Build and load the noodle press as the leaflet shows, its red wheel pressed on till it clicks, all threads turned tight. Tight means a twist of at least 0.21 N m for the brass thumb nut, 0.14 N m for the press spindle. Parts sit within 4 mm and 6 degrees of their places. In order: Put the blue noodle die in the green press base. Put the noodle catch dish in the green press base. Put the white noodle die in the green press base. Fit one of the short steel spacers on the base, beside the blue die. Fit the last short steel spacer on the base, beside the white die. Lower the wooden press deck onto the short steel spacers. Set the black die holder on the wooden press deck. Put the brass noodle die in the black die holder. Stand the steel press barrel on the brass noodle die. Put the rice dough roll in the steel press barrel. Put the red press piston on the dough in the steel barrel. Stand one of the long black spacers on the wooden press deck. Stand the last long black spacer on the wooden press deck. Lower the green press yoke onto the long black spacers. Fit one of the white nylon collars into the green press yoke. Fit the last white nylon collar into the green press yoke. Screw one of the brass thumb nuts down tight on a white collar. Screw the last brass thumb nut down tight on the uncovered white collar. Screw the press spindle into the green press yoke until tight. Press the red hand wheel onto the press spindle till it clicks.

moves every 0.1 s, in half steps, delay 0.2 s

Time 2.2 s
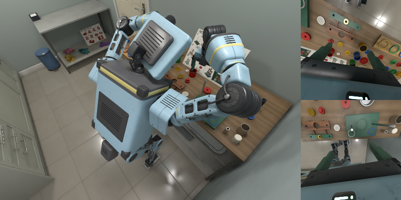C553 R556636393500600500575500433110e557592317 L514652460500600501425500566110e446613493

hold
R500494500 L500494500e505506504
R499482498e493480497 L499482498e511512509
R499468498502500499500e488464496 L499466498502500499500e516506509
R497454499e487454495 L500454500e515496504
R497444499e486448497 L499444498e513486498
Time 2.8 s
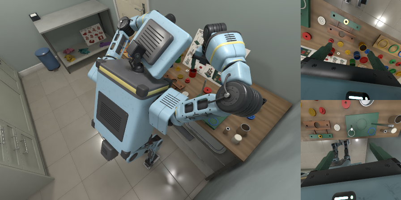C553 R556633393500600500575500433110e556590317 L514649460500600501425500566110e447614494

R499446498e487450499 L499446498500500500500e509478496
R499456498500500500500e491454497 L500456500e505476497
R500462500e492454496 L500462500502500499500e504476495
R500460500e491452497 L500460500e503474493
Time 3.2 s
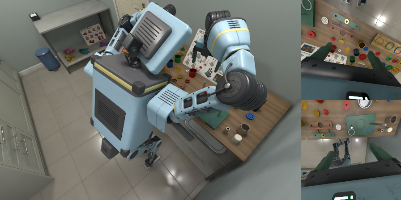C553 R555621392501600501575500433110e553579316 L513637460501600502425500566110e450611494

R500460500e491452497 L499460498e502474492
R500462500e492452498 L500462500e502476492
R501466502e493452500 L501466502e502480489
R502474503e494452502 L501476502498500501500e502486489
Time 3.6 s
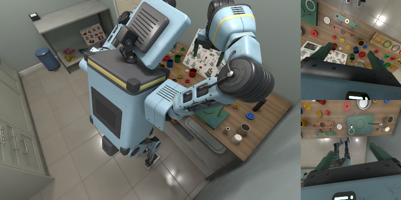C553 R555612392501600501575500433110e551569316 L513628459501600502425500567110e450605493

R503492505498500501500e499464506 L502494503497500502500e504502492
R505504504 L505506504e505512497
Le506512501
hold
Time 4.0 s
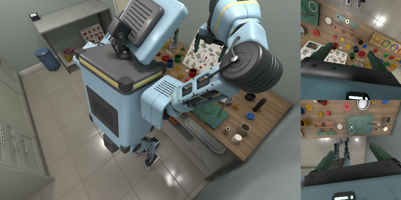C553 R556608393500600500575500433110e549559316 L514624460501600501425500566110e451602490

hold
hold
B500500498
B500501492
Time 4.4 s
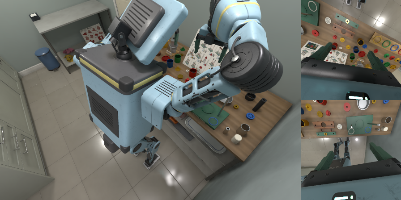C553 R556608393500600500575500433110e550559317 L514625460500600501425500566110e452604490

B500501483
B499501474
L499498498 B499502465
B499503457
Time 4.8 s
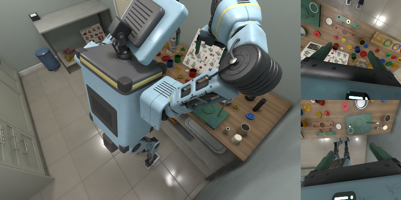C553 R557608390500600500572500431110e548559314 L517625458500600501428500569110e454604491

B499503450
B499504444
B499504438
B499504432
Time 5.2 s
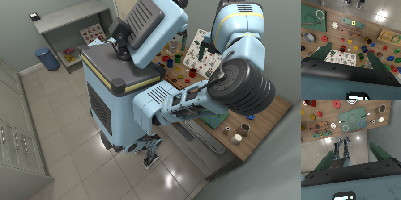C553 R557608375500600500562500421110e539559302 L527625448501600501438500578110e468604489

B498504427
B498505424
B498505422
B499505420
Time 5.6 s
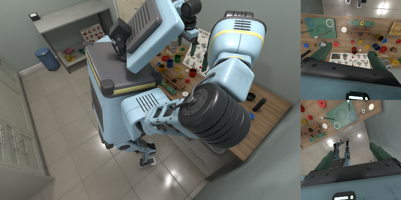C553 R553608353500600500544500410110e521559286 L539625431501600501456500590110e490604484

B499505420
B498505421
B498505421
B499505424
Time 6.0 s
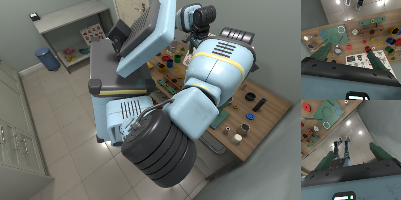C553 R543608329500600500520500402110e495559273 L549625408501600500479500598110e513604472

B499505428
B499504432
B499504438
B498504444
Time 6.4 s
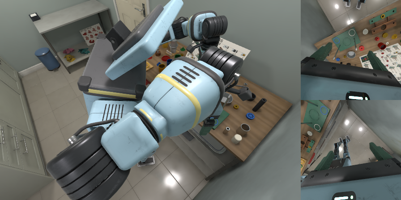C553 R528608310500600500497500400110e468559266 L552624386501600500503500600110e533604455

B498503451
B499502458
B500502466
B500502475
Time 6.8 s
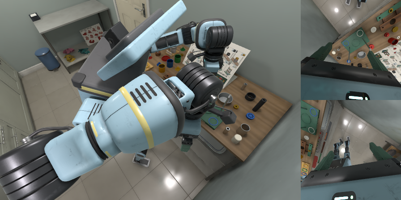C553 R514608299500600500481500402110e447559265 L551624369501600500519500598110e544604440

B500501484
B500500492
hold
hold
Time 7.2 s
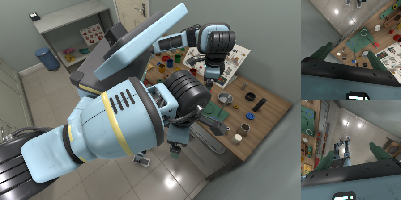C553 R509608295500600500474500403110e438559266 L550625362501600500526500597110e549604432

hold
hold
hold
hold
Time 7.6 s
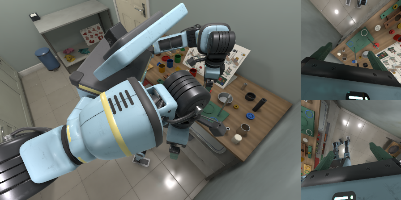C553 R509608294500600500474500403110e438559266 L550625362501600500526500597110e549604432

hold
L501502497
L501502494496500498500
L503504491493502497500
L505506487493502497500
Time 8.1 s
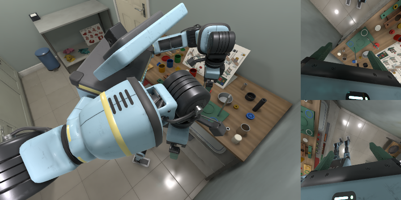C553 R509608294500600500474500403110e438559266 L550625362501600500526500597110e549604431

L505508482491502497500e501500504
L504508478488502496500e500498507
L506508477487502495500e500500507
L508510473485504493500e502504506
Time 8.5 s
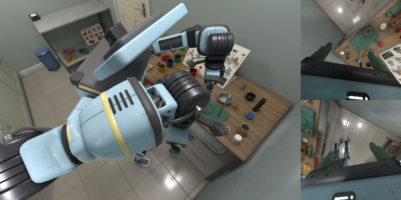C553 R509608294500600500474500403110e438559266 L551626358503600493527506596110e549605432

L510510469482504491500e503506508
L509508464480506492500e501504509
L508506463479508490500e501504512
L507508461478508489500e501504509
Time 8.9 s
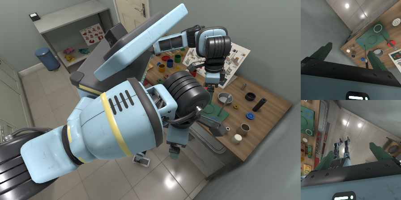C553 R509608294500600500474500403110e438560266 L553628352509598480531516594110e550605433

L508506458475508488500e502508510
L506500457472510488500e502506513
L505500455472512488500e502508513
L503496454471514486500e502508513
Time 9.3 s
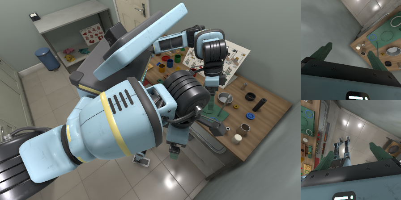C553 R509608294500600500474500403110e438559266 L554629343515591462539530587110e550606435

L500492454470516484500e502508513
L495492455469518483500e503510515
L491486455467520481500e501508516
L486480459466520482500e501508516
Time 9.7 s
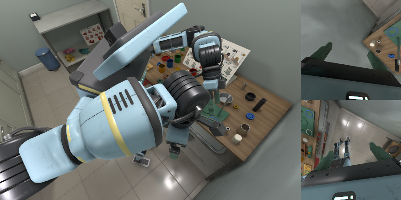C553 R509608294500600500474500403110e438559266 L555628332518579441552543574110e550608438

L480474460465522481500e501508516
L478474464465526478500e501508516
L474462469463528472500e499504520
L470454474461528468500e499502520
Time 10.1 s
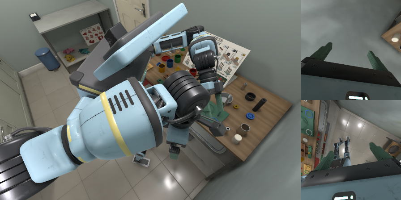C553 R509608294500600500474500403110e438559266 L551624323517558420570550551110e551610441

L469446483461530464500e498498521
L467436491462532456500e497492524
L462424502461532447500e494484526
L461420510461530437500e492480527
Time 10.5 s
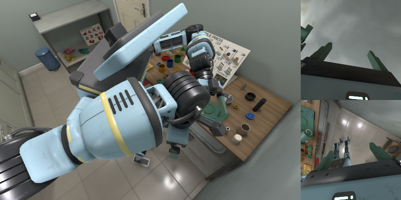C553 R509608294500600500474500403110e438559266 L544613318508529405590538519110e551610446

L456412521459530424500e489470530
L451414531460532414500
L445420543463532404500
L438430550464530396500
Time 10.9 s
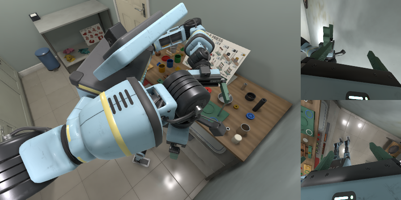C553 R509608294500600500474500403110e438559266 L535595322491500400599488491110e549605452

L434452556468530393500
L432476557472530396500
L435502554479532400500
L443528551488534406500
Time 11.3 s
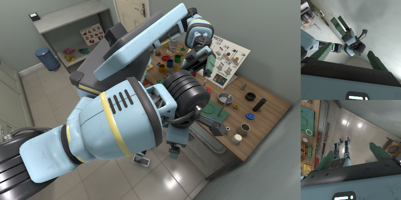C553 R509608294500600500474500403110e438559266 L521582333463493407555418484110e544595460

L453548552496534413500
L460566552504534417500e483478514
L472578551511534424500
L486586551518532431500
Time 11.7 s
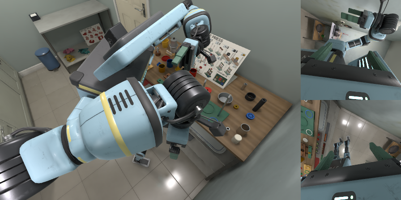C553 R509608294500600500474500403110e438559266 L509589345444520420485402487110e539587466

L501590550523530438500e488480501
L511590551527528440500e494486495
L524586552531524442500e493484493
L535580551533518446500e493484493
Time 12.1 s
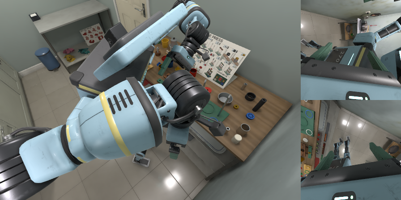C553 R509608294500600500474500403110e438559266 L507609356447559439435425484110e536583467

L542570551532516448500e493484490
L550560551532514451500e493484490
L554548550531510454500e494486492
L557536548530508455500e494486492
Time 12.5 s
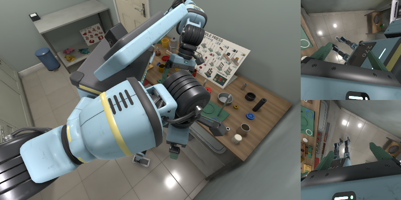C553 R509608294500600500474500403110e438560266 L516625368471588463409462482110e534580466

L560526544528506456500e496488491
L561518543526504457500e494488492
L561510538525504459500e494488492
L556500535523502462500e496490491
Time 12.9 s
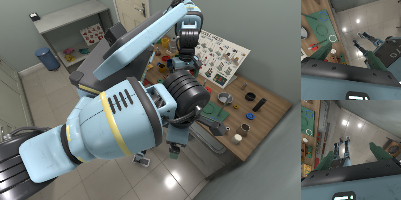C553 R509608294500600500474500403110e438559266 L529633378502599485401499483110e533577464

L552492530519500465500e495490493
L548490527518500466500e495490493
L544486525517500469500e497492495
L539484522515500473500e495492493
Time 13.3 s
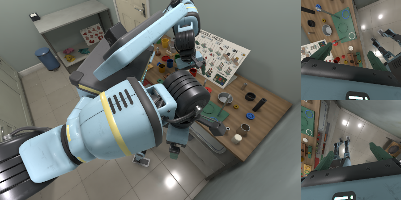C553 R509608294500600500474500403110e438559266 L541632386530596500405529486110e532575462

L535482519513498474500e497494495
L529480517510498476500e497494495
L524482513508498480500e498494497
L520486511507498483500e498494497
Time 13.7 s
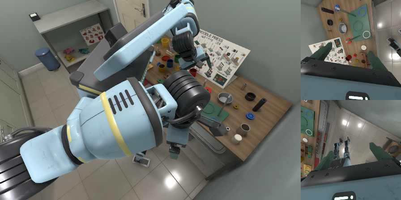C553 R509608294500600500474500403110e438559266 L550629390549587511414550490110e531574461

L516490509505500487500e498498497
L512490506505500489500e499498498
L509490506503498493500e499498498
L504494502502500496500
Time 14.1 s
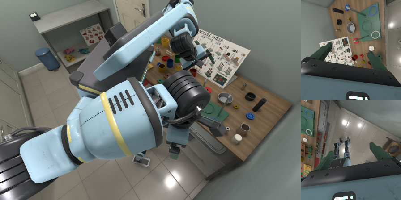C553 R509608294500600500474500403110e438559266 L554626392559579515421560492110e531573461

hold
L500500500
hold
hold
B503500500
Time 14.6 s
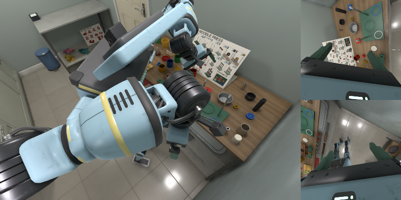C553 R509608294500600500474500403110e438559266 L555625393561578516422563493110e530572460

B514501501
B526502502
B529502503
B521502502
hold
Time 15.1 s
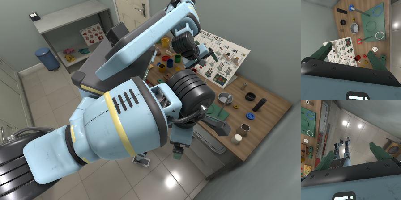C553 R513608294501600500474500403110e443559265 L559624392562577516423563492110e536572460

hold
hold
hold
hold
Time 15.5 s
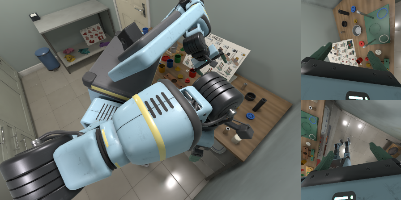C553 R521608293500600500474500403110e450559264 L566625392561578516422562492110e541572459

hold
hold
hold
hold
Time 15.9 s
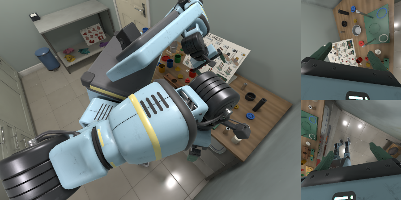C553 R521609293500600500474500403110e449559264 L566625392561578516422562492110e541573459

hold
R492524478e497528468 L526520506492496503460
R480548458e487550443 L550538512485490506460
R475564442e475558439 L565552513480488506460
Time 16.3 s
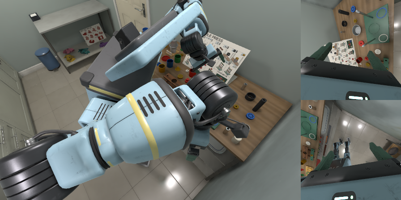C553 R520608293500600500474500403110e449559264 L565625392561578516422563492110e541572459

R471572433 L575558514477486506470
R469578431 L581564515475486505500
R471576433e459568455 L578564511473486507500
R468576432e457574459 L579564506473484507500
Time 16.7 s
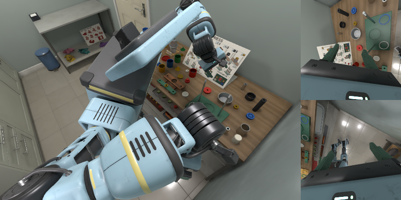C553 R515622281500600500474500403110e444572251 L579635395556582510421557476065e545582466

R466580433 L582566502472484505500
R468582437 L580562496473486504500
R467582442498502501500 L576562491473486504500e518546497
R477562460 L556546490480488502500e513530494
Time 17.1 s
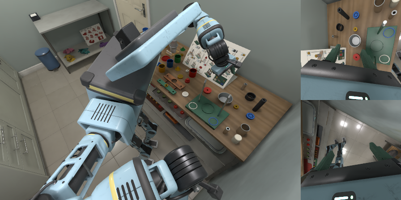C553 R508639267500600500475501403110e435590241 L597649396551586499422546457063e550595471

R488540479e494572487 L535526491487494499500
R488530486e484516501 L526520492490496500500
R489528488e472474509 L524520493491494501500
R488526486e473458514 L523516491490494500500
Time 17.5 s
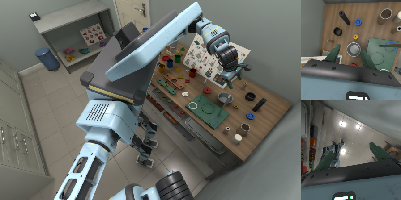C553 R503653258500600500474500403110e431613235 L610660394550586490425537444063e553603471

R488532486500500500500e476460514 L525520490490496500500
R485552481e474462515 L540536480486492500500
R476580475 L558552465478488500500
R472598478 L567560453474486498500
